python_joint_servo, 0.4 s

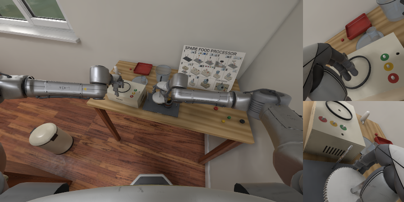R joints 54 43 -75 106 37 -50 45, 636 -54 90, 1 1 -100, 76 65 2, 93, tips 10 -3 134, 26 107 136, 7 107 136, -11 46 60. L joints 65 62 -88 118 32 -60 86, 637 202 151, 0 1 -100, -100 9 0, 58, tips 13 -14 134, 26 -88 136, 7 -88 136, -11 -43 71. Torso joints 834. Base. Head 0 52. Camera 132 1 686, 62 0 -79, 0 -100 0
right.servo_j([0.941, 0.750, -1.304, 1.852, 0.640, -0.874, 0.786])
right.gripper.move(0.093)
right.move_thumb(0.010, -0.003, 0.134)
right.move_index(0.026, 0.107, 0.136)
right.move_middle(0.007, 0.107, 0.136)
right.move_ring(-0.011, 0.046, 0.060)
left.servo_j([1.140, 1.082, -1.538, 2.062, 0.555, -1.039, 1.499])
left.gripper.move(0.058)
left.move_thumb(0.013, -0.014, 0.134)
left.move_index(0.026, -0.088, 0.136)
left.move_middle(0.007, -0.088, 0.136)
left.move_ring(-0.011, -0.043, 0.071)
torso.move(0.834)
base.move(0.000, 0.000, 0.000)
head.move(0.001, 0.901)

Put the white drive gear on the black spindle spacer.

right.servo_j([0.942, 0.751, -1.304, 1.853, 0.640, -0.874, 0.786])
right.gripper.move(0.097)
right.move_thumb(0.010, -0.005, 0.134)
right.move_index(0.026, 0.108, 0.136)
right.move_middle(0.007, 0.109, 0.135)
left.move_thumb(0.012, -0.014, 0.134)
left.move_ring(-0.011, -0.044, 0.071)
